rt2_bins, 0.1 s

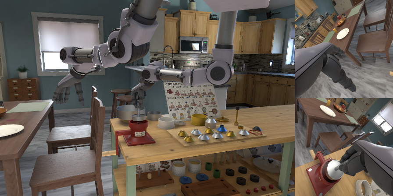R 468 -309 994, 0 0 -100, 97 -26 0, 4, tips 15 36 124, 21 55 125, 5 57 125, -12 43 55, -28 40 50. L 641 -27 1046, 0 0 -100, -100 0 0, 96, tips 15 12 123, 26 -105 124, 5 -106 125, -16 -106 122, -40 -102 103. Base. Camera -76 605 1241, 46 -87 -19, -88 -47 0

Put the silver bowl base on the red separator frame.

0 128 128 127 127 127 128 255 128 128 128 128 128 128 128 128 128 128 128 128 128 128 128 128 128 128 128 128 128 0 128 128 128 128 128 128 128 128 128 128 128 128 128 128 128 128 128 128
